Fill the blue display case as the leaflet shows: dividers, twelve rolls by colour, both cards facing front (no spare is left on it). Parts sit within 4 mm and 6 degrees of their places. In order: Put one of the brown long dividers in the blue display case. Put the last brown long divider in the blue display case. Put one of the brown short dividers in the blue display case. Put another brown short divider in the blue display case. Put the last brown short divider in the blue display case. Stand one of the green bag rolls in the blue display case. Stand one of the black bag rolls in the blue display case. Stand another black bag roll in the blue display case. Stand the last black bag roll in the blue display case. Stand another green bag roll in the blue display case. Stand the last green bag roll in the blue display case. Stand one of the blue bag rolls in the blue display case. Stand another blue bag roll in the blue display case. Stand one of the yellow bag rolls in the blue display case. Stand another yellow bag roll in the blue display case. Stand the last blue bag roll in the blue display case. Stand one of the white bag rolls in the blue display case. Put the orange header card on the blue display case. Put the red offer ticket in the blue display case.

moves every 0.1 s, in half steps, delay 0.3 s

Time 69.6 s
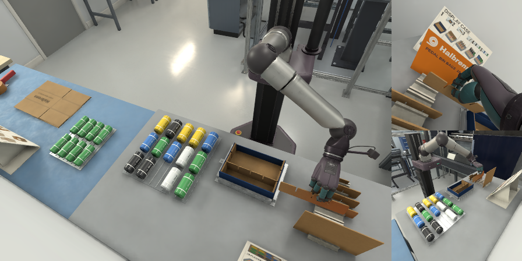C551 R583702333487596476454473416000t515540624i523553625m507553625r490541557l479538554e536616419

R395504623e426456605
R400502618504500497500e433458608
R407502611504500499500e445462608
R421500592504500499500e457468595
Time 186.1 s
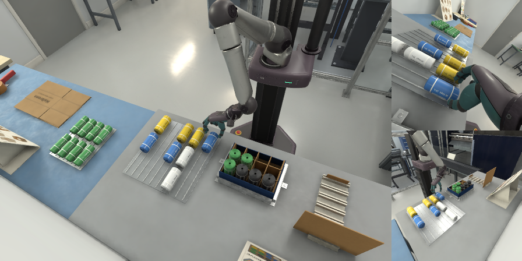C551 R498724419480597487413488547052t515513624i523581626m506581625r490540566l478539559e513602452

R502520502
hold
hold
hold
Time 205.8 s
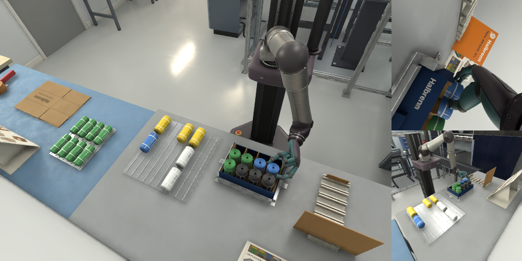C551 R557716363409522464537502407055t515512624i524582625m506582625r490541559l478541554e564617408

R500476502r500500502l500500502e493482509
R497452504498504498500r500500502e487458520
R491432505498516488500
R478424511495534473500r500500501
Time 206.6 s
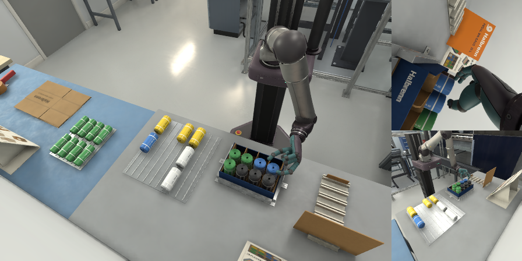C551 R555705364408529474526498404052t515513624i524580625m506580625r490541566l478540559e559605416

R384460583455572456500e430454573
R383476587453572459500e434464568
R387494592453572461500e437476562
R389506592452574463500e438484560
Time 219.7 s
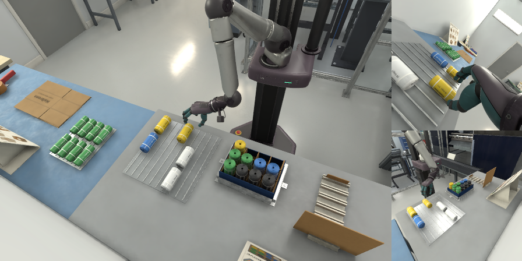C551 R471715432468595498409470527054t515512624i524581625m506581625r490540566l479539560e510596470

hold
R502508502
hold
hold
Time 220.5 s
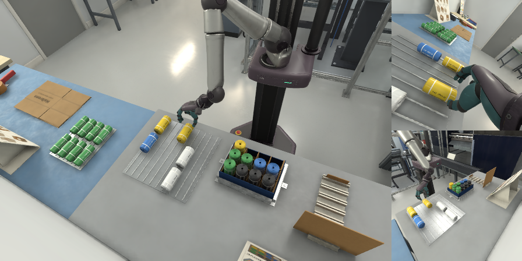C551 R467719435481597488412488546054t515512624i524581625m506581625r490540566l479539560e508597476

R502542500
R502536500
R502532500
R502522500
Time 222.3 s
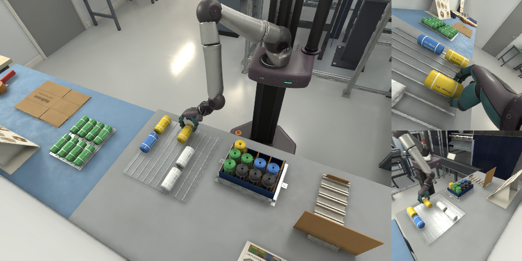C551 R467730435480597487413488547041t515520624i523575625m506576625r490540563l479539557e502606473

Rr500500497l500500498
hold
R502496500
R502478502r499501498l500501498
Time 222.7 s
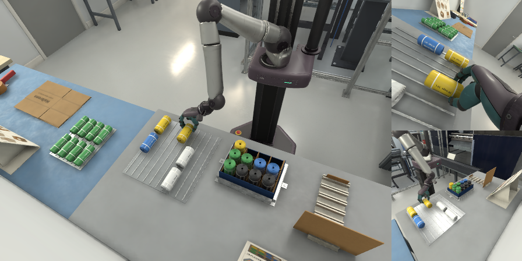C551 R467729435480597487413488547041t515519624i523575625m506575625r491540560l479539554e502606473

R502458500
R506448499507492505500e524462505
R513446492517482512500e526466489
R533444476529466522500t502534489r500502499l500501499e530472460
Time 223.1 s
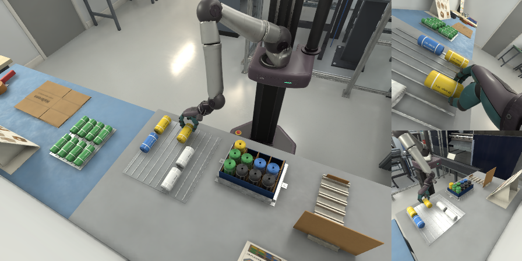C551 R467727435480597487413488547041t515519624i523575625m506575625r490541557l479540552e504604473

R554440459542452532500e539474433
R574434445549442539500e548476416
R585430439553438541500e555480408
R591426435553436541500e562480411
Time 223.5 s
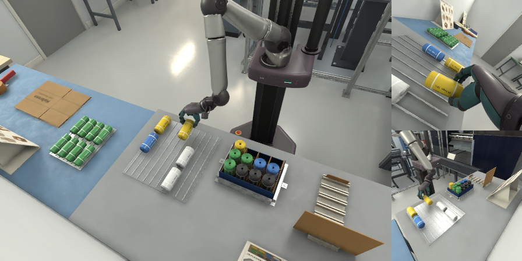C551 R471717432471596498408473529041t514519624i523574625m506575625r490542556l478541551e509598469

R596428434553436541500e566482414
R600432433553438541500e569484418
R601436435553438541500e573488425
R603438435553438543500e573488433
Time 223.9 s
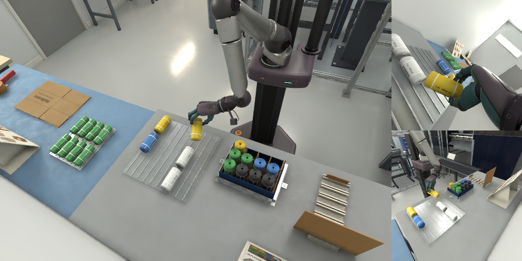C551 R485705422447584511415449483041t514519624i523574625m506575625r490543556l478541551e519594454

R603442437553438543500
R603450439553438543500
R603458441553438541500
R602466443553436541500
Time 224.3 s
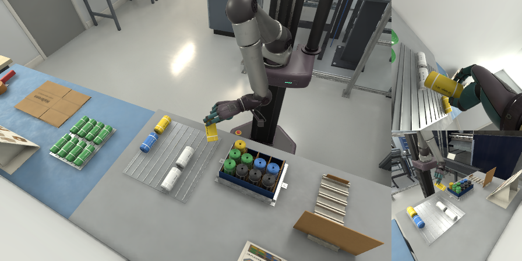C551 R501694410424564511444444439041t514519624i523574625m506575625r490543556l478541551e531592442

R602474445553436541500e566486472
R602482449551436541500e561488478
R597492452549438541500e554490485
R588502457546442536500e550492488
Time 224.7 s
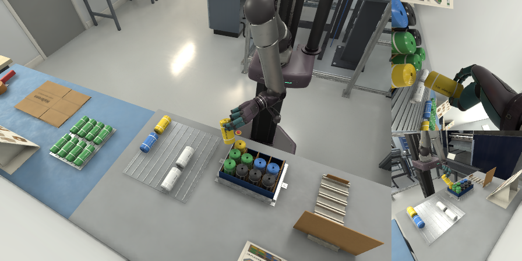C551 R518686399409542496485460409041t514519624i523574625m506575625r490543556l478541551e545589435

R575510466540450532500e540494491
R556512475531462524500
R538512485522472517500
R519508492513484510500
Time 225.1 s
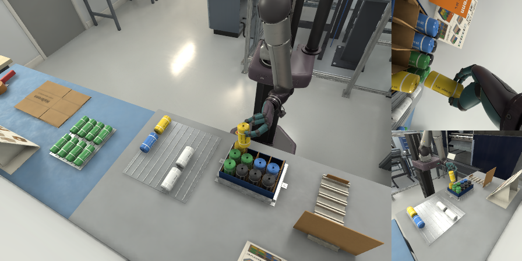C551 R534686390407525473524488404041t514519624i523574625m506575625r490543556l478541551e553587432

hold
hold
hold
hold
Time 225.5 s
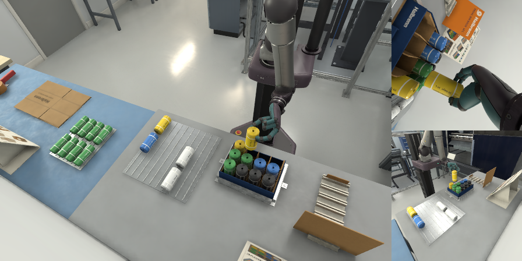C551 R539687387409521464537500407041t514519624i523574625m506575625r490543556l478541551e556587431

hold
hold
R497498504
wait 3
R505520505501500496500
R509544505503500494500
R510568503
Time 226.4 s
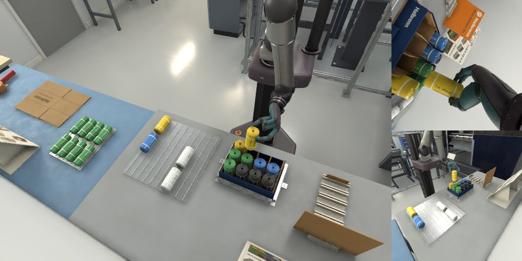C551 R539687388409521464537500407041t514519624i523574625m506575625r490543556l478541551e556587432

R504576503
R502574502e486586436
R499570504
R499572504
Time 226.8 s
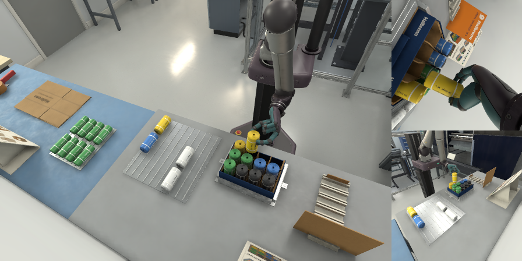C551 R540697388410523464537501407041t514519624i523574625m506575625r490543556l478541551e555596423

R497574504
R500566502
R500550502
R500526502
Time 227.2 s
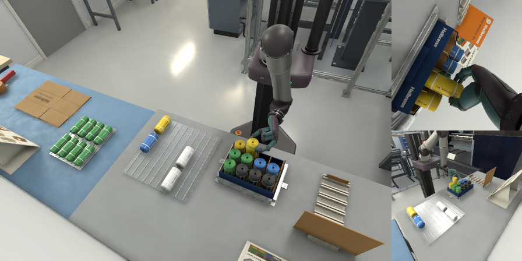C551 R540709388409523465537501407041t514519624i523574625m506575625r490543556l478541551e553611414

hold
R499502504500500498500
hold
hold
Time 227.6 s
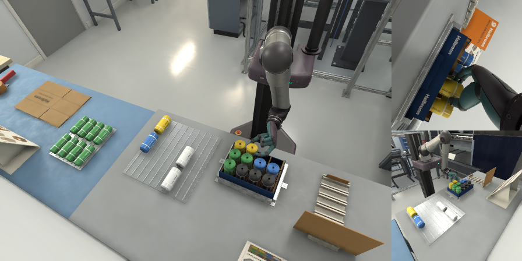C551 R540716388410523464537501407041t514519624i523574625m506575625r490543556l478541551e553618410

Rt502526493i499487498m500487497l500501500
Rt501509498i500496499m500495499l500501500
Rt500499500i500501500m500501500l500499500
R498498502t500497500i500503500m500503500l500499500
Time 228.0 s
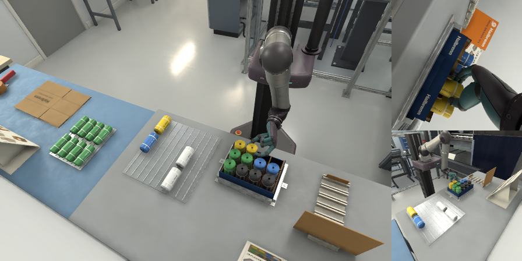C551 R540716388410524464537501407041t514519624i523575625m506575625r490543556l478541551e553618410

Rt500496500i500505500m500505500
Rt500493500i500508500m500507500r500499502l501499503
Rt500495500i500505500m500504500r500498506
Rt500498500i500501500m500501500r500499505l501499506
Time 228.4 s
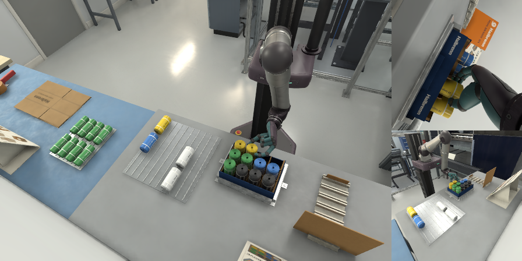C551 R540716388410524464537501407047t515516624i523578625m506579625r490543556l478541551e553618410

Rr500499503
Rr500500502
R500496502r500500502l500500502
R500476502r500500502l500500502
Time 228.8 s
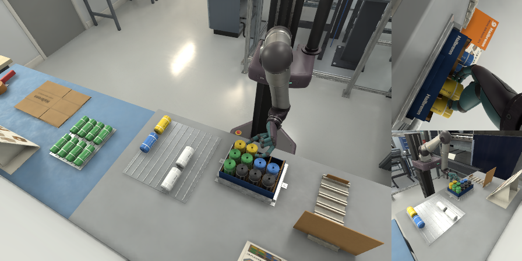C551 R540716388410524464537501407055t514512624i523582625m506582625r490541561l479539556e553618410

R500452502496502497500r500500502e495452526
R489438505487514490500r500500502e481446534
R472440510475528478500r500500502l501500501
R435446520460544466500
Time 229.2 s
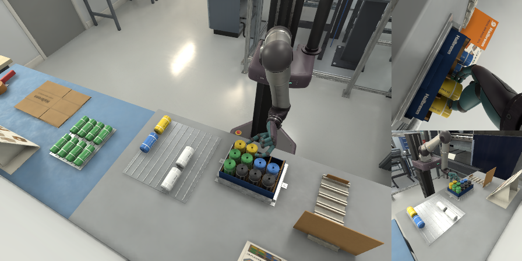C551 R540713388410524465537500407055t514512624i523581625m506582625r490541564l478539558e553614412

R399454531451554459500r500499501
R365466541445560458500e399478563
R349480545445560458500e391486574
R339494545445560460500e392492581
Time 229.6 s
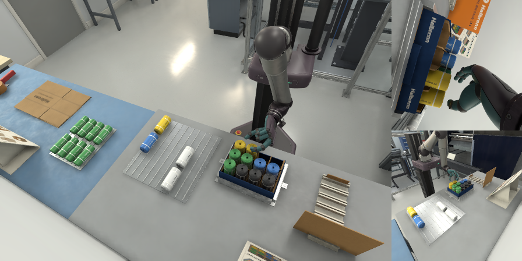C551 R531704391408534479514478404055t514512624i523581625m506582625r490541566l479539559e544607419

R337506545447560461500e400494586
R336514547447562461500e410496589
R338520547447562459500e417498592
R338524547447562459500e425500595
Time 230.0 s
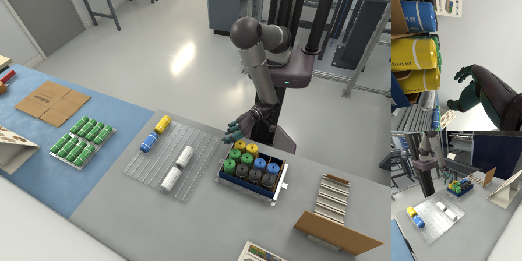C551 R505703399415552497472450418055t514512624i523581625m506582625r490540566l479539559e526605432

R339524545449562459500e433502596
R336526547449562459500e439506595
R336526547451562459500e445510594
R338526551451562459500e449514592
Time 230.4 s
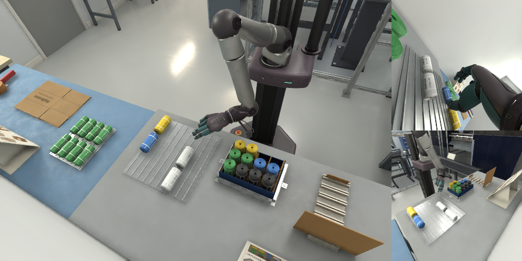C551 R478708407431572507434441453055t514512624i523581625m506582625r490540566l479539559e513605448

R338526551451560459500e454522587
R340522551451560459500e457528583
R344520552451558459500e460538575
R360516548455554462500e463544566
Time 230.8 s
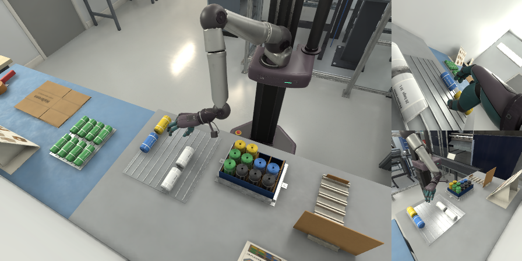C551 R450713415453588505412453499055t514512624i523581625m506582625r490540566l479539559e504607464

R384514541462544467500
R424516528473532476500
R459520517484520486500
R487518506
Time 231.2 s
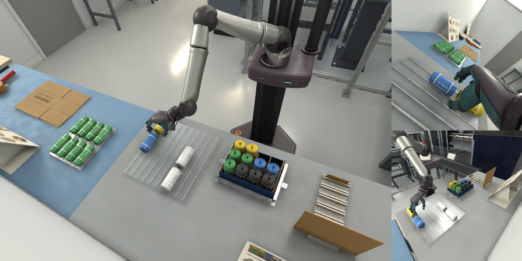C551 R426717422475596492410479538055t514512624i523581625m506582625r490540566l479539559e497614476

hold
hold
hold
hold
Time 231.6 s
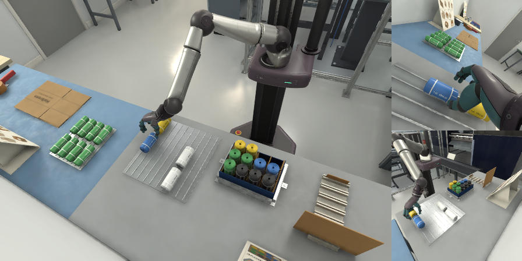C551 R421721424480597487412488547055t514512624i523581625m506582625r490540566l479539559e495618478

hold
R504496501
R506496499
hold
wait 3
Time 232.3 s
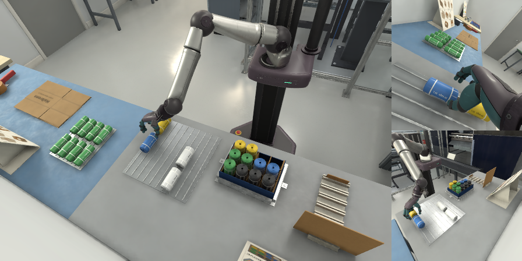C551 R421720424480597487412488547055t514512624i523581625m506582625r490540566l479539559e495618478

R502514500
R500528500
R500540498
R500538498
R504534501
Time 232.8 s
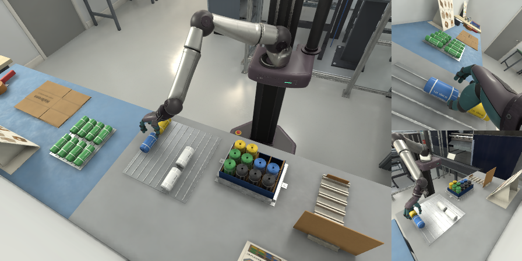C551 R421722424480597487412488546055t514512624i523581625m506582625r490540566l479539559e495620477

R504528501
R504520501
hold
hold
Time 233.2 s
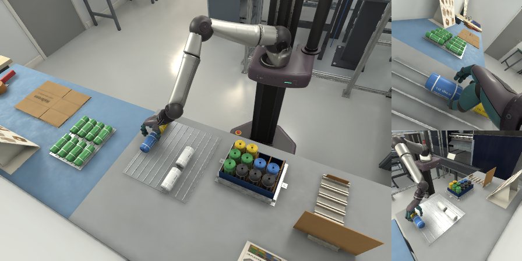C551 R421728424480597487412488546055t514512624i523581625m506582625r490540566l479539559e494624475

R502498502
hold
R502498502500498500500
hold
Rt501512500i500488500m500488500
hold
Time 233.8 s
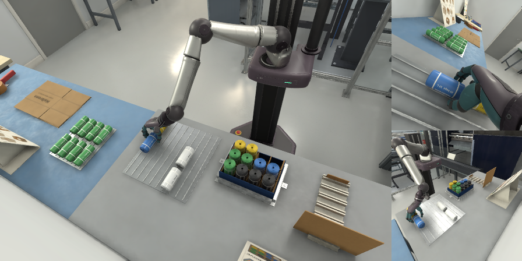C551 R421730424480597487412488546055t514512624i523581625m506582625r490540566l479539559e493625475

Rt500503500i500499500m500499500
Rt501512498i499497499m500498498r500500498l500500499
Rt502525494i499491498m500492496r500500497l500500497
Rt503532491i499484497m500486495
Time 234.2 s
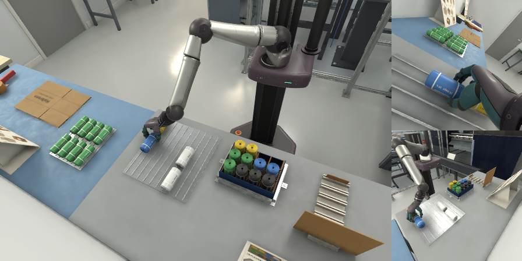C551 R421730424480597487412488546044t515516625i524576626m506575626r490540566l479539559e493625475

Rr500500497
Rt503533490i498480496m500482495r500500497l501501498
Rl501501498
Rr500500497l501501498
Rt503534489i498482496l500500498
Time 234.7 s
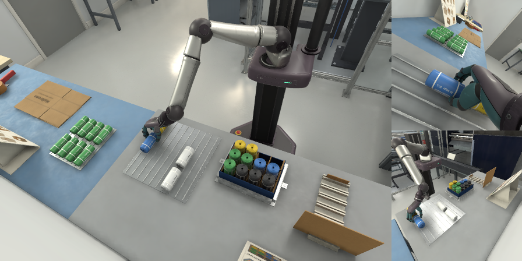C551 R421731424480597487412488546042t515520624i524576625m506576625r490540562l479539557e493625475

Rr500501497l500500498
R502486500
R502466500l500501498
R508448499503496504500
R519444496509490509500r499501499
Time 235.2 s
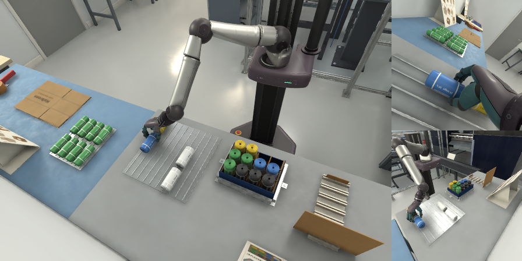C551 R421730424480597487412488546041t515519624i523575625m507575625r490540558l479540553e493625475

R548444486520478517500e522450487
R582444473531466526500e532440470
R618440461542456534500t504534489m499484495r500501499l500501499e543432453
R639438456545450538500e551432438
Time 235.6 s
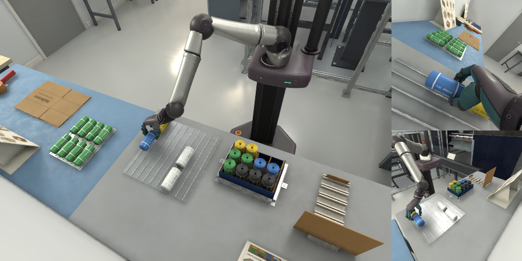C551 R423723423478597489411484542041t515519624i523575625m507575625r490541557l479541552e496618475

R649436453547448539500e555438433
R652438452547448539500e558446429
R654440452547448539500e560456427
R653442454545448538500e562462426
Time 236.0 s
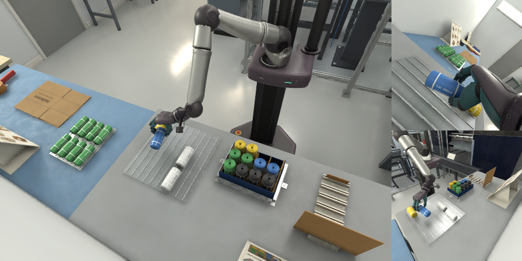C551 R441713417460592504409460512041t515519624i523575625m506575625r490542556l478542551e504606466

R655442454545448538500e564468428
R655444454545446538500e566474428
R655448454547446539500e570478429
R653452456547446539500e574480431
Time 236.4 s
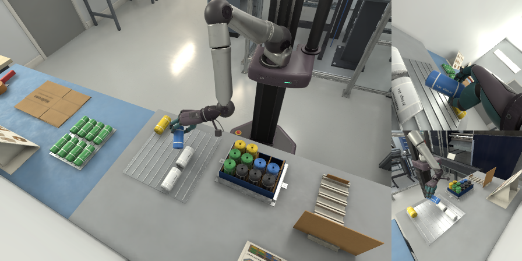C551 R466702409438578511423443472041t515519624i523575625m506575625r490542556l478542551e514599454

R653456456547446539500e577482434
R655460456547444539500e581482440
R655464456549444539500e584482445
R655470456549444539500e587482453
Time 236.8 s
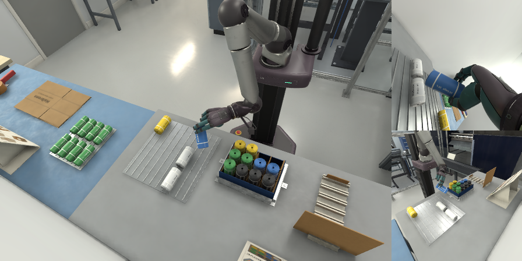C551 R492693401419559507452441435041t515519624i523575625m506575625r490542556l478542551e527595442

R655478456551442539500e588484459
R655488456551442539500e587484465
R647498459550446537500e580486472
R632506463544450532500e572492477
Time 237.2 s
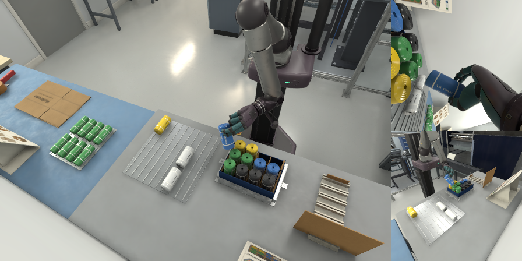C551 R518686392408539492490458410041t515519624i523575625m506575625r490542556l478542551e541592433

R607512472537460527500e555496483
R577514480528470520500e538500485
R548512488519480513500
R523506495
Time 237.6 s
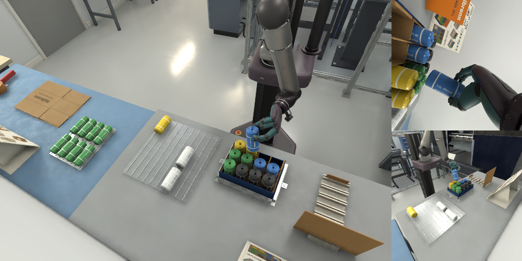C551 R543685384407524472526487404041t515519624i523575625m506575625r490542556l478542551e554590429

hold
hold
hold
hold
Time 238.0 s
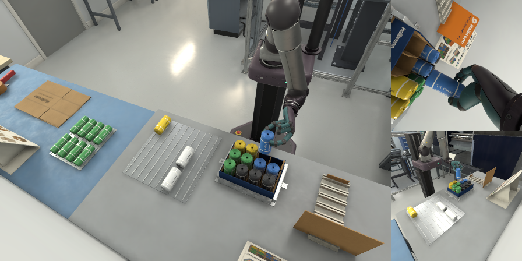C551 R551687381409520463537499407041t516519624i523575625m506575625r490542556l478542551e557591428

hold
R496500503500500500500
R495500505
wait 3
R500522502502500502500
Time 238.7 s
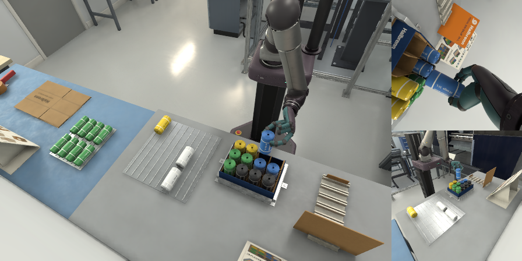C551 R551687382409520463537499407041t516519624i523575625m506575625r490542556l478542551e557591428

R502548502501500504500
R502572500
R502578500
R500574502t502534489i499482496r500501500e499582443
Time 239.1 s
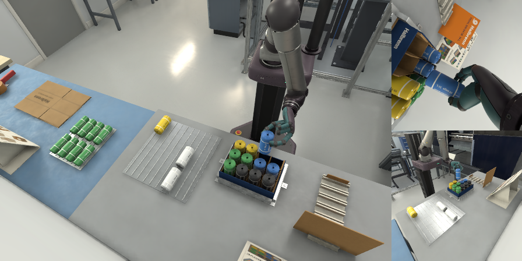C551 R551690382409520463537500407041t516519624i523575625m506575625r490542556l478542551e557594424

R499570504e498578451
R497572504e498580455
R497574504e502582458
R499566504
